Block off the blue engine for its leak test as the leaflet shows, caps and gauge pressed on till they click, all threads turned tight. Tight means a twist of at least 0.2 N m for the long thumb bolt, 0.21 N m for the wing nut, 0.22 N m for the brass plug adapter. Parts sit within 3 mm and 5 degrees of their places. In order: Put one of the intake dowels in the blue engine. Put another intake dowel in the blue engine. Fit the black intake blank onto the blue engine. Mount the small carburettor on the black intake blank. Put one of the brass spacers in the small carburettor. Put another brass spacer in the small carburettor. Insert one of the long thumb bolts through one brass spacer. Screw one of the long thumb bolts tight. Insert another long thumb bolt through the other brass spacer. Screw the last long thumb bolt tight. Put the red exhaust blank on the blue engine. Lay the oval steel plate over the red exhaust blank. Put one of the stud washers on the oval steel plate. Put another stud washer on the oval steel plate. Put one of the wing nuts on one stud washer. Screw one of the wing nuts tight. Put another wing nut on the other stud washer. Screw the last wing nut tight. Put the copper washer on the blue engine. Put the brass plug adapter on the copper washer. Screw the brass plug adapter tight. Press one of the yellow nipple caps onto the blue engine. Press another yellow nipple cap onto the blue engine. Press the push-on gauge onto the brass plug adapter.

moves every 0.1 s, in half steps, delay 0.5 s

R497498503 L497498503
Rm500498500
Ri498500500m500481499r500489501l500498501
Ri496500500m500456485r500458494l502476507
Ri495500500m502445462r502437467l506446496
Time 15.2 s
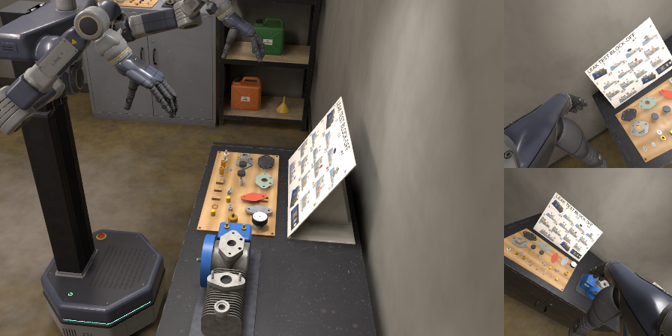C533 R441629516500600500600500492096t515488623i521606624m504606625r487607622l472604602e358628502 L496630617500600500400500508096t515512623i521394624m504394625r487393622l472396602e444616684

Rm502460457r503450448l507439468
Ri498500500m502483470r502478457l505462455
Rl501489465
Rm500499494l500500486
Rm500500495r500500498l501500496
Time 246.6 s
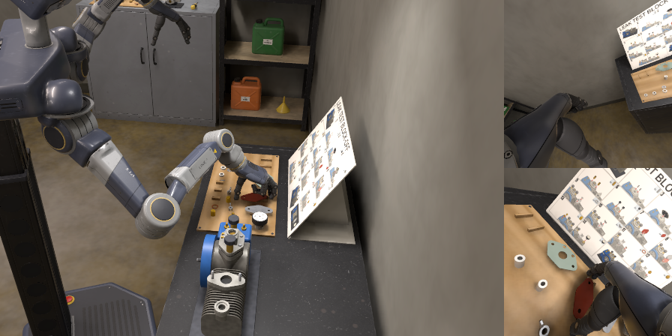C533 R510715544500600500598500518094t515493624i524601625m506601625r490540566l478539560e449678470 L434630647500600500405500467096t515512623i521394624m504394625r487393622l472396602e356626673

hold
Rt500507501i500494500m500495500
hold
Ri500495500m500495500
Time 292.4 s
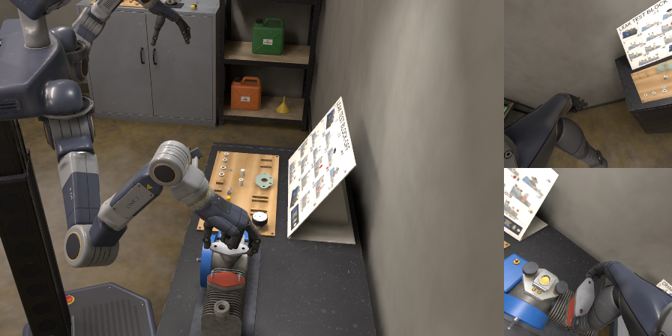C533 R494671434500600501600500491077t515501625i524592626m506593626r490543556l478542551e418677440 L434629647500600500405500467096t515512623i521394624m504394625r487393622l472396602e357626673

R498498500
hold
R498498500500498500500
R497498503
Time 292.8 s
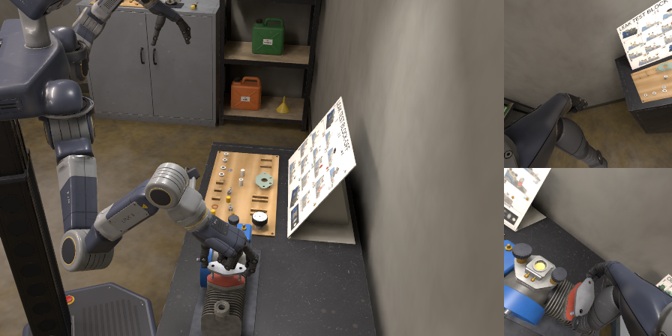C533 R493678431500600500600500491077t515501625i524592626m506593626r490543556l478542551e415682442 L434630647500600500405500467096t515512623i521394624m504394625r487393622l472396602e357626673

hold
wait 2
R498504500
R496512501500502498500
R496512501498502498500
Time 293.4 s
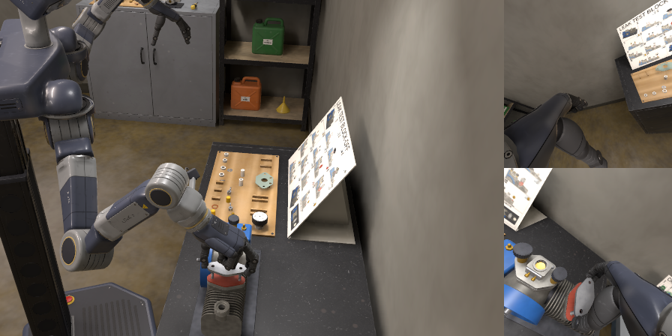C533 R493678431500600500600500492077t515501625i524592626m506593626r490543556l478542551e415682442 L434630647500600500405500467096t515512623i521394624m504394625r487393622l472396602e357626673

R498506500
R498500500
hold
hold
R496500501
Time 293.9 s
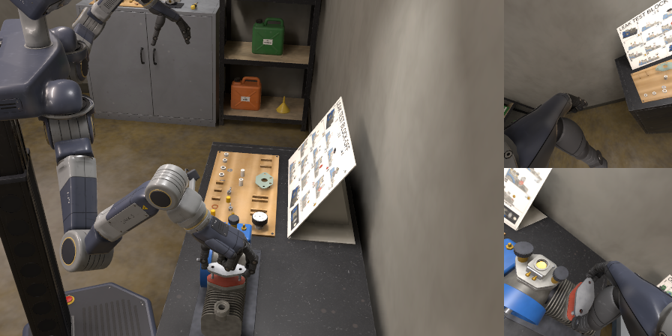C533 R493680431500600500600500491077t515501625i524592626m506593626r490543556l478542551e414683443 L434630647500600500405500467096t515512623i521394624m504394625r487393622l472396602e357626673

hold
R498500500
R498500500
R498502500
hold
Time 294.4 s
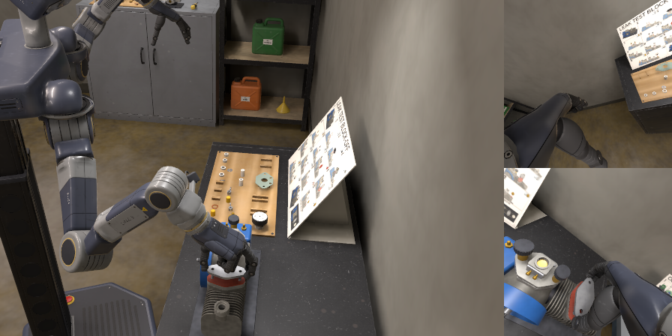C533 R493681431500600499600500491077t515501625i524592626m506593626r490543556l478542551e414684444 L434630647500600500405500467096t515512623i521394624m504394625r487393622l472396602e357626673

R496500501t500512500i498493500m502495500
R496500501
R498500500
R498500500
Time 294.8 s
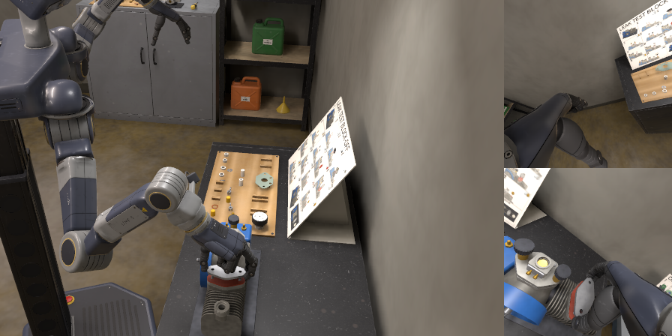C533 R493682431500600499600500491077t515501625i524592626m506593626r490543556l478542551e414684444 L434630647500600500405500467096t515512623i521394624m504394625r487393622l472396602e357626673

R498500500
R498500500
R498500500
R498500500
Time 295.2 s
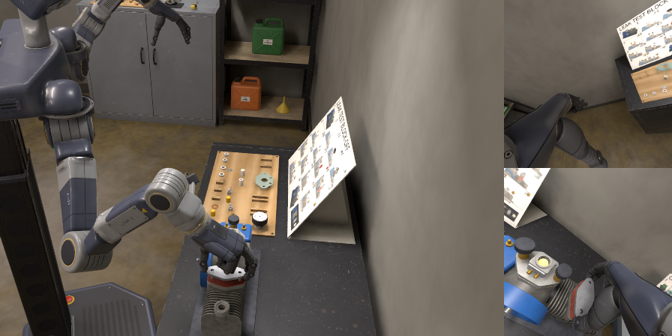C533 R493682431500600499600500491077t515500624i523592625m507593626r490543556l478542551e413684444 L434630647500600500405500467096t515512623i521394624m504394625r487393622l472396602e357626673

R498500500
hold
R496500501
hold
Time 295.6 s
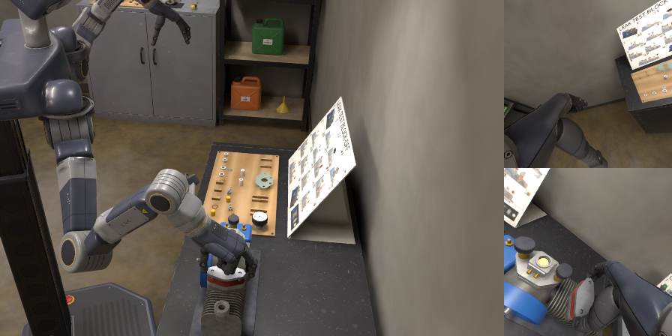C533 R493683431500600499600500491077t515500624i523592625m507593626r490543556l478542551e413685444 L434630647500600500405500467096t515512623i521394624m504394625r487393622l472396602e357626673

R498500498
R498500498
R498500500
R498500500
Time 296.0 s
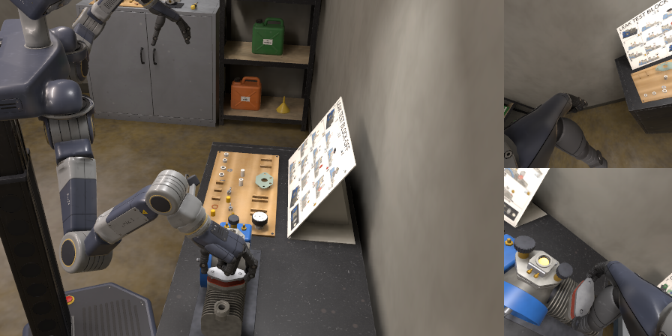C533 R493683431500600499600500491077t515500624i523592625m507593626r490543556l478542551e413685445 L434630647500600500405500467096t515512623i521394624m504394625r487393622l472396602e357626673

R498500500
R496500501
R496500501
R498500500
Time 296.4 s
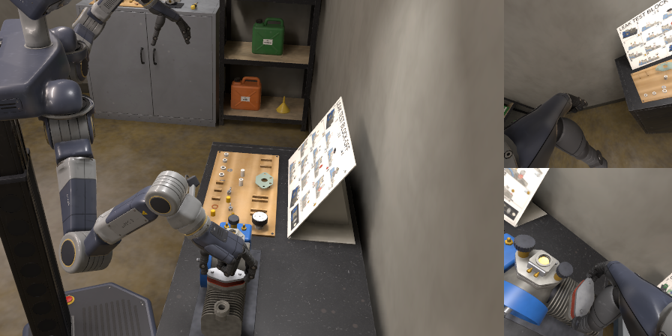C533 R493684431500600499600500491077t515500624i523592625m507593626r490543556l478542551e413685445 L434630647500600500405500467096t515512623i521394624m504394625r487393622l472396602e357626673

R498500500
R498502500t501513501m500494500
hold
hold
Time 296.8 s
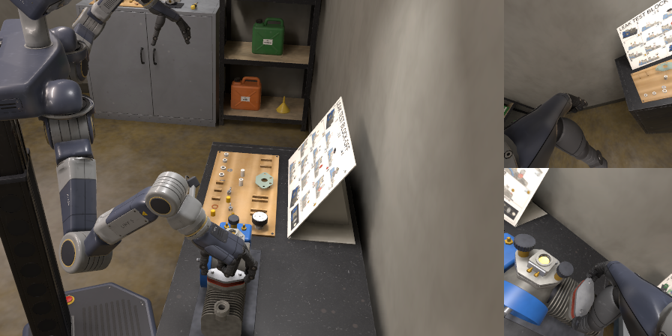C533 R493684431500600499600499491077t515500624i523592625m507593626r490543556l478542551e413686445 L434630647500600500405500467096t515512623i521394624m504394625r487393622l472396602e357626673

R496500501
hold
R498500500
hold
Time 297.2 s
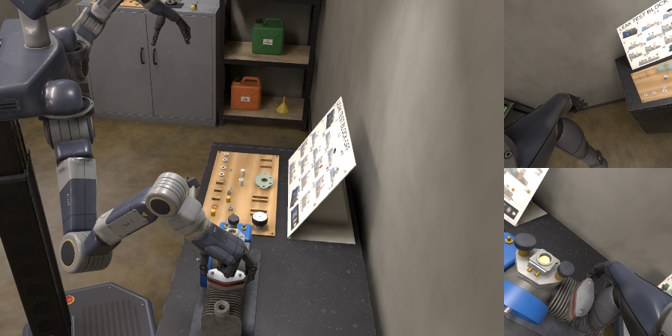C533 R493685431500600499600499491077t515500624i523592625m507593626r490543556l478542551e413686445 L434630647500600500405500467096t515512623i521394624m504394625r487393622l472396602e357626673

hold
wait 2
R498502500
hold
R498502498
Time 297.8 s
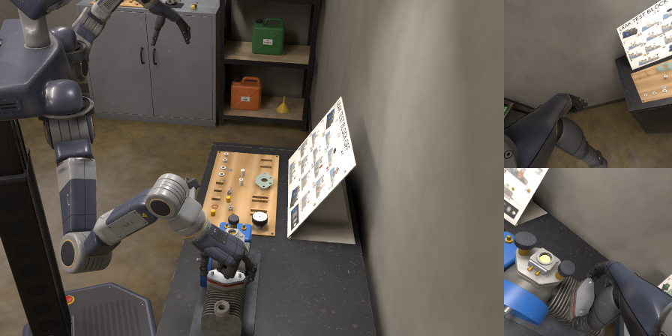C533 R493685431500600499600500491077t516500624i523592625m507593626r490543556l478542551e413686446 L434630647500600500405500467096t515512623i521394624m504394625r487393622l472396602e357626673

R496502499
R496504501
R498504500
R498504500
hold
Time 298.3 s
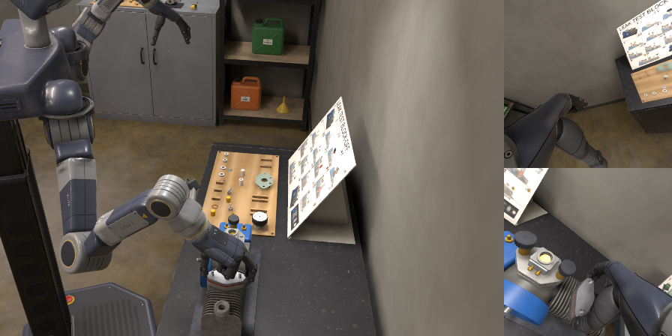C533 R493686431500600499600500491077t516500624i523592625m507593626r490543556l478542551e412687446 L434630647500600500405500467096t515512623i521394624m504394625r487393622l472396602e357626673

R498506500
hold
hold
R498498498
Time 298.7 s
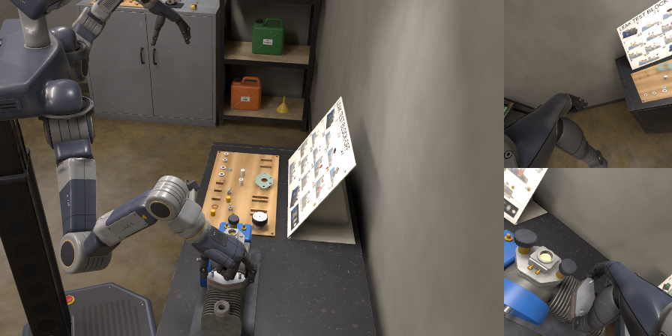C533 R493686431501600499600499491077t515501624i523592625m507593626r490543556l478542551e412687446 L434630647500600500405500467096t515512623i521394624m504394625r487393622l472396602e357626673

hold
hold
R498500500
R498498500
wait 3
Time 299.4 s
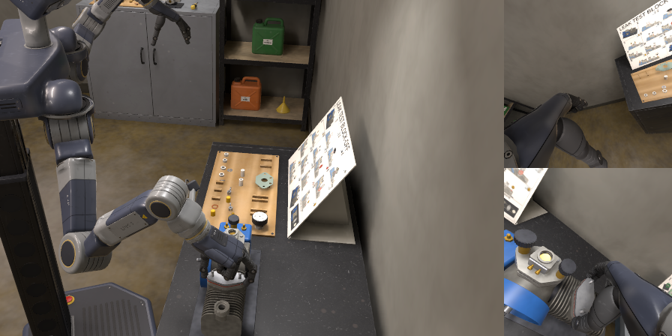C533 R493686431500600499600500491077t516500624i523592625m507592626r490543556l478542551e412687446 L434630647500600500405500467096t515512623i521394624m504394625r487393622l472396602e357626673

Rt500512501i500493501m500495500
Rt500506501i500497501m500498500
Rt500499500i499500500m500501500
Rt500498500i499502500m500502500
Rt500497500i500503500m500503500
Rt500497500i500504500m500504500
Rt500497500i500505500m500504500r500499502l500499502
Rm500503500r500499504l500499503
Rr500497505l501498505
Rr500499506l501499503
Rl501498503
